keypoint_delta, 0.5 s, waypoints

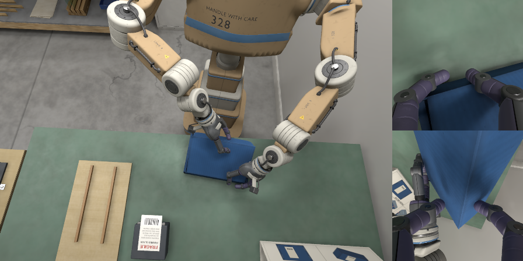R 116 652 149, 52 78 -34, 16 31 94, 38, tips 0 -25 146, 0 30 147. L 150 758 13, -43 84 -35, -89 -31 35, 20, tips 0 19 146, 0 -18 147. Base. Camera 824, 0 96 29, 100 -1 0

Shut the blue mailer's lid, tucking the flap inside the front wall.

R506549535496481481489485439t500500499i500489499 L500500500496499502504501499t500501500i500500500 B500500500
